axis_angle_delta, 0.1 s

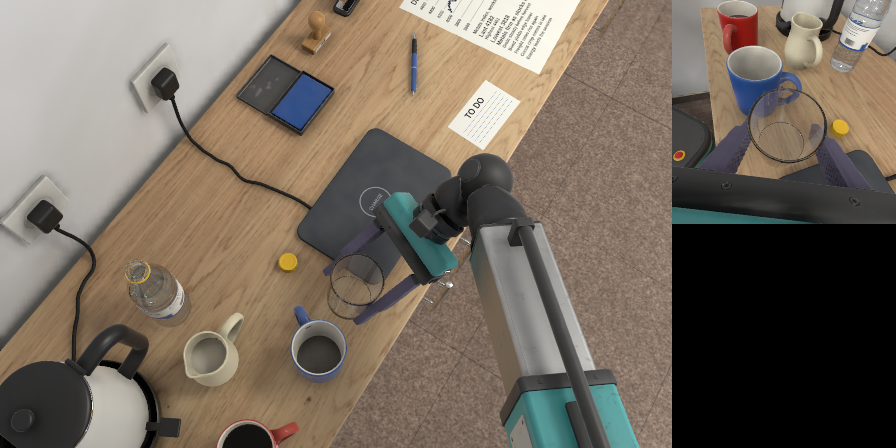R 640 117 58, -26 72 -64, 94 34 0, 77. Camera 406 203 978, 35 -9 -93, -20 -98 2

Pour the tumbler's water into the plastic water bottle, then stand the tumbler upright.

position: 0.0 -0.1 -1.1; rotation: -0.93 -0.34 -0.14 0.2; gripper: 6.7
